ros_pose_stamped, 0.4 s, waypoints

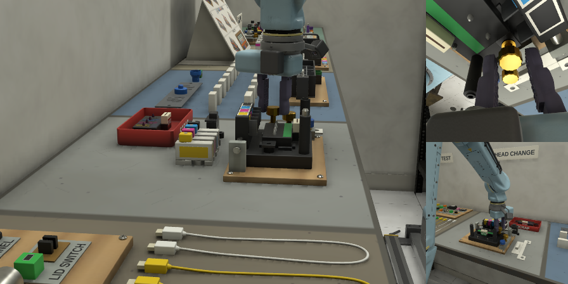R 433 -28 924, 0 0 -100, 89 -45 0, 27. Base. Camera 406 961 1141, 13 -95 -27, -99 -14 -1
pose: {position: {x: 0.4335, y: -0.0275, z: 0.9238}, orientation: {x: -0.852, y: -0.523, z: 0.001, w: 0.001}}
gripper: {position: 0.0273}
base: {forward: 0.0000, left: 0.0000, turn_left: 0.000}

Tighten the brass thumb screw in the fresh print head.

pose: {position: {x: 0.4359, y: -0.0343, z: 0.9237}, orientation: {x: -0.708, y: -0.706, z: 0.001, w: 0.000}}
gripper: {position: 0.0143}
base: {forward: 0.0000, left: -0.0005, turn_left: 0.000}
